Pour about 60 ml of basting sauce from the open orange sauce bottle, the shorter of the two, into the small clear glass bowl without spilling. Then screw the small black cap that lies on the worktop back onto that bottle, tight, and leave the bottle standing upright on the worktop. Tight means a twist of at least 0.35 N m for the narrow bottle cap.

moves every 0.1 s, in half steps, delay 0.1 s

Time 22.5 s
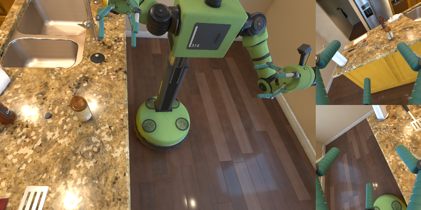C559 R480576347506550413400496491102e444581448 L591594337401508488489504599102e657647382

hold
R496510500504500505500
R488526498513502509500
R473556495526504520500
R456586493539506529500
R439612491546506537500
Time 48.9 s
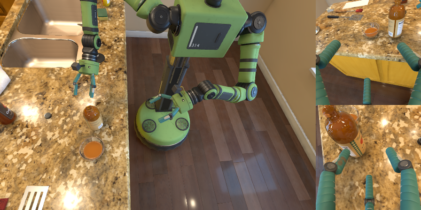C559 R431661356492566425408467480071e446570443 L511650329413532464456480588102e625652370

R407488483551476529500 L494524515477522492500
R395496472560470527490 L496524516477522492500
R384510455568462522500 L499522511480518494500
R384526442570456516500 L500520504486514497500
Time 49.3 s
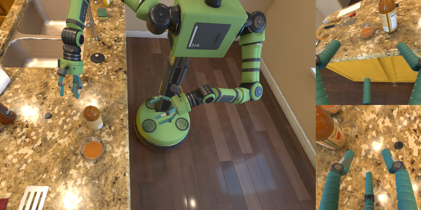C559 R415659353489584447419461456052e440578438 L510654332410531470467494594102e628649368

R394542443566456507500 L499512502492510498500
R410550456558460501500
R423554467551464497500
R433554477545468496500
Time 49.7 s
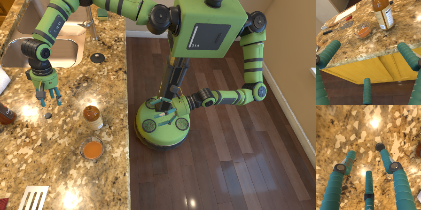C559 R398665344495597478435480427052e433592413 L510656332409531474472499596102e629647366

R442554481539472495500
R458550490530478495500
R478536495518486496500
hold
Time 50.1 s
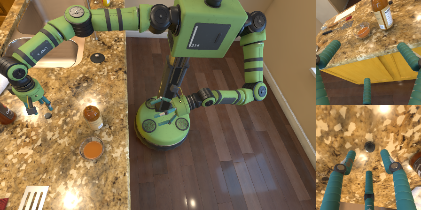C559 R389673341501600498447498415052e435607393 L510656332409531474472499596102e629647366

R498506504504498502500
L501498503
hold
hold
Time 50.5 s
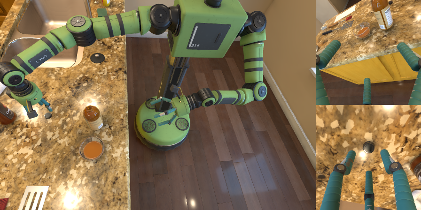C559 R389674342501600500449500414052e436608392 L510656332409531474472500596102e629647366

hold
R498502499 L498500499
R498502499 L498500499
R499502497
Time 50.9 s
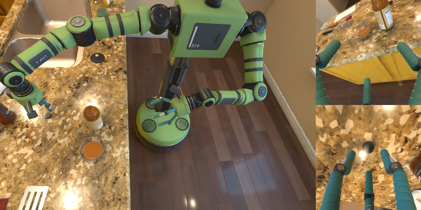C559 R388674341500600500449500414052e436608392 L510656332409531474472499596102e629647366

L498502499
hold
hold
hold
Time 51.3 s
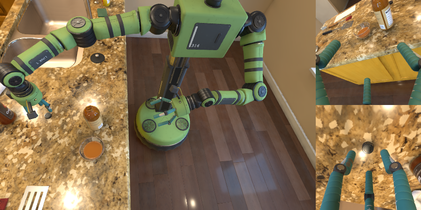C559 R388675341500600500449500414052e436609391 L510656332409531474472499596102e629647366

R500514500
R500528500500500500497
R502548501
R500558500
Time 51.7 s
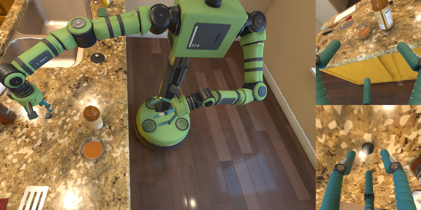C559 R388678341500600500449500414049e437610390 L510656332409531474472499596102e629647366

R500558500
R501548498
R500532500
R500520500
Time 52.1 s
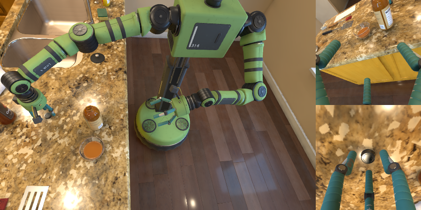C559 R388686341500600500449500414049e438614387 L510656332409531474472499596102e629647366

R500510500
hold
hold
R500500500499500502460
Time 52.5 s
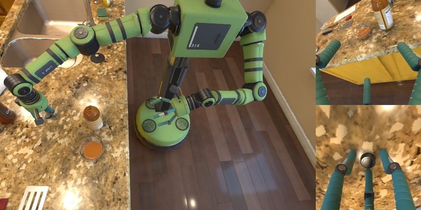C559 R389688341500600500448500414049e438615387 L510656332409531474472499596102e629647366

R500500500500500500460
R500500500500500500460
R500500500500500500466
hold
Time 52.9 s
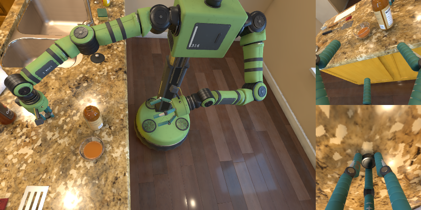C559 R389688341500600500448500414027e438615387 L510656332409531474472499596102e629647366

hold
hold
hold
hold
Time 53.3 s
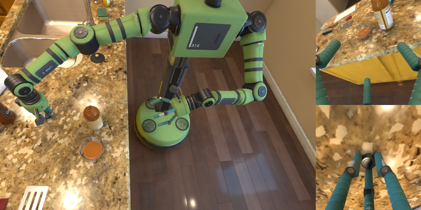C559 R389688341500600500449500414027e438615387 L510656332409531474472499596102e629647366

R500498500
R502498501
hold
hold
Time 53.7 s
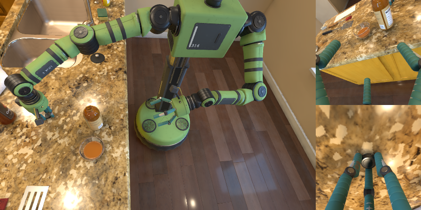C559 R389688341500600500449500414027e438614388 L510656332409531474472499596102e629647366

hold
hold
R499488502
R502474501500496500500
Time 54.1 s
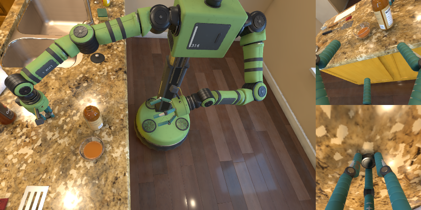C559 R389688341500600500449500414027e438614388 L510656332409531474472499596102e629647366

R510446498501482498500
R523422494499460497500
R543398491500430496500
R565384488499404493500
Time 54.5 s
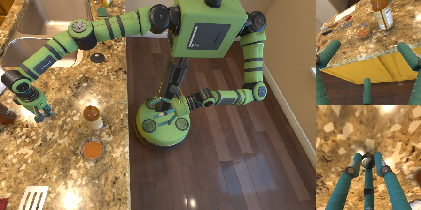C559 R391679340500600500460500408027e435608393 L510656332409531474472499596102e629647366

R584378485499386493500
R600378485499378493500
R615384483498376495500
R625392484497376496500
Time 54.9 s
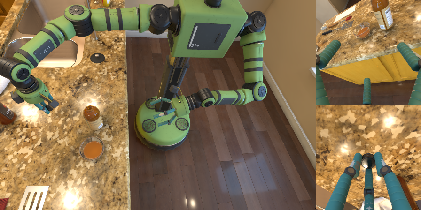C559 R404659338503600501521500402027e433600401 L510656332409531474472499596102e629647366

R633402483496374498500
R636412485496374500500
R638424486497376501500
R632436485496384503500
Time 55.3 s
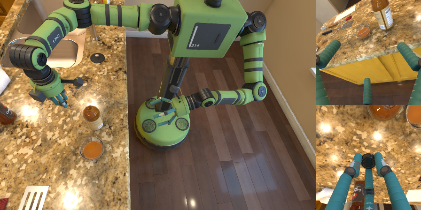C559 R425643335502600501580499439027e433597403 L510656332409531474472499596102e629647366

R610454487498404504500
R582468489499428502500
R547484493500458500500
R522494496500478500500
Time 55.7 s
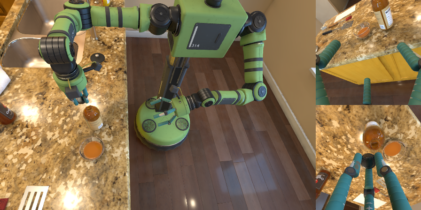C559 R443635334500600500599500488027e434599399 L510656332409531474472499596102e629647366

hold
R502500501500498500500
R500500500
hold
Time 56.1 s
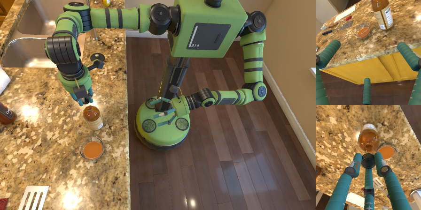C559 R444635333500600500600500494027e434600399 L510656332409531474472499596102e629647366

R501506498
R501516498
R501530498
R501544498
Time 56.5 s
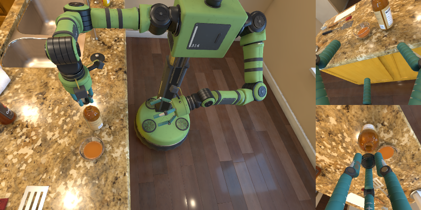C559 R445637333500600500600500494027e434599399 L510656332409531474472499596102e629647366

R503550499
R503546499
R501538498
R500528500
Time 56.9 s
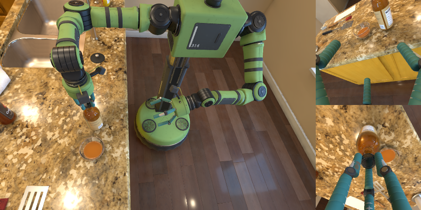C559 R445644333500600500600500494027e433599401 L510656332409531474472499596102e629647366

R500522500
R500518500
R500514500
R500510500
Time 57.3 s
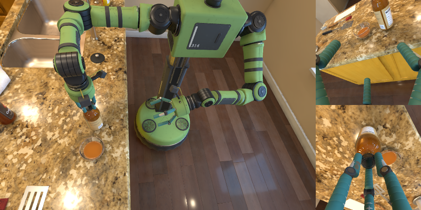C559 R445647333500600500600500493027e433599401 L510656332409531474472499596102e629647366

hold
R500512500501500498500
hold
hold
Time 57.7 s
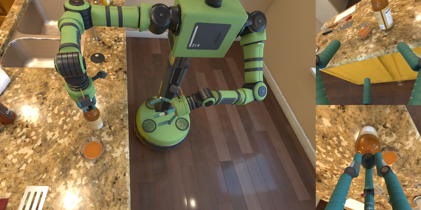C559 R445647333499600499600501493027e433599402 L510656332409531474472499596102e629647366

hold
R500502500
R500496500
R498494499
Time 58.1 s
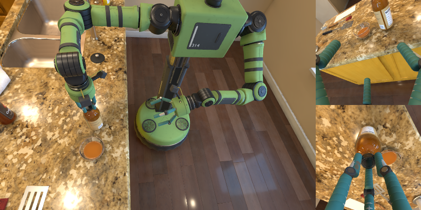C559 R445647333500600500600500493027e433599402 L510656332409531474472499596102e629647366

R497496496
R499500497
R500506500
R500510500
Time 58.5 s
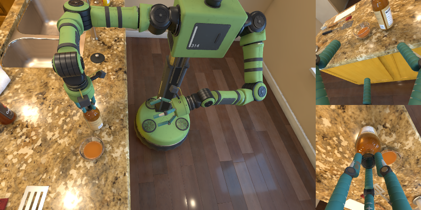C559 R445647333500600500600500493027e433599401 L510656332409531474472499596102e629647366

R498512499
hold
R498512499
hold
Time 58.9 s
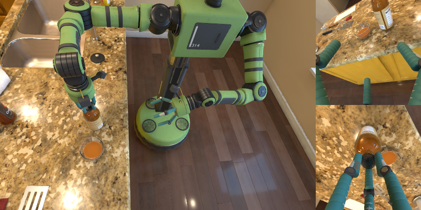C559 R445647333500600500600500493027e433599401 L510656332409531474472500596102e629647366

hold
hold
R498502499
R498496499
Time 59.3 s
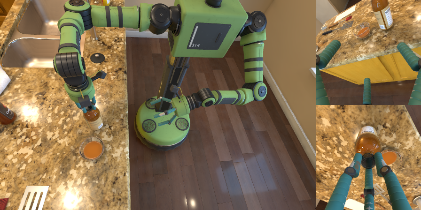C559 R445647333500600500600500493027e433599401 L510656332409531474472499596102e629647366

R498494499
R497496496
R499500497
R501506498
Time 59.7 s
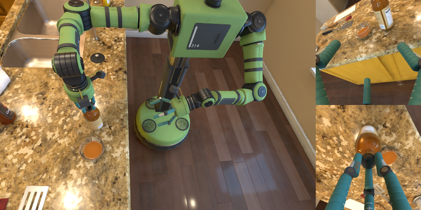C559 R444647332500600500600500493027e434599401 L510656332409531474472499596102e629647366

R500510500
R500512500
R499512502
hold
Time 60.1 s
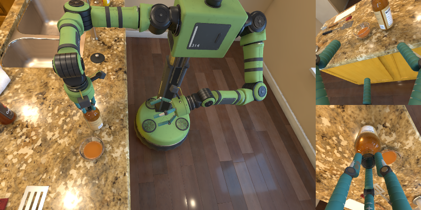C559 R445647332500600500600500493027e433599401 L510656332409531474472499596102e629647366

hold
hold
hold
hold
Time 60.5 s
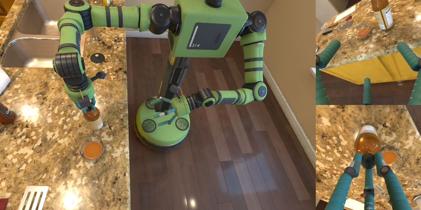C559 R445647332500600499600500493027e433599401 L510656332409531474472499596102e629647366

hold
hold
hold
hold
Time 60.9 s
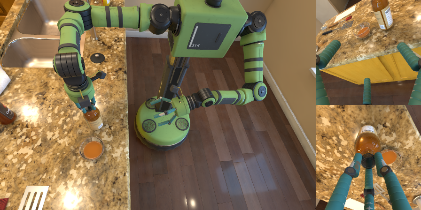C559 R445647332500600499600500493027e433599401 L510656332409531474472499596102e629647366

R498500499
R498492499
R499486502
R500484504
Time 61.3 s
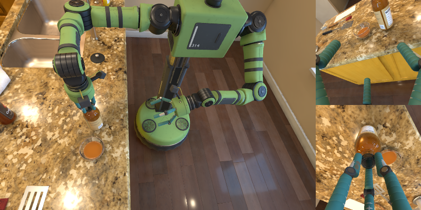C559 R444647332500600500600500493027e434599401 L510656332409531474472499596102e629647366

R503488506
R503496506
R503502504
R499506502
